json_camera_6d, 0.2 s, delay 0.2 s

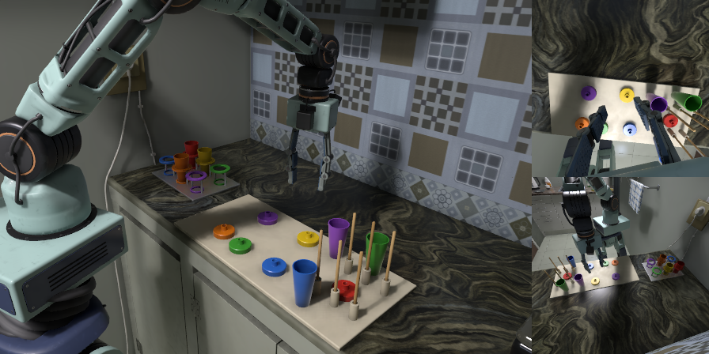R 95 1 948, -3 91 42, 89 21 -40, 60. Base. Camera 560, 2 -91 -42
{"arm": {"position": [0.095, 0.001, 0.948], "rotation": [0.452, -0.363, 0.815, 0.891, 0.211, -0.401], "gripper": 0.060}, "base": [0.000, 0.000, 0.000]}

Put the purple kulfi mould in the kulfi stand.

{"arm": {"position": [0.146, 0.042, 0.896], "rotation": [0.453, -0.362, 0.815, 0.891, 0.208, -0.404], "gripper": 0.060}, "base": [0.000, 0.000, 0.000]}
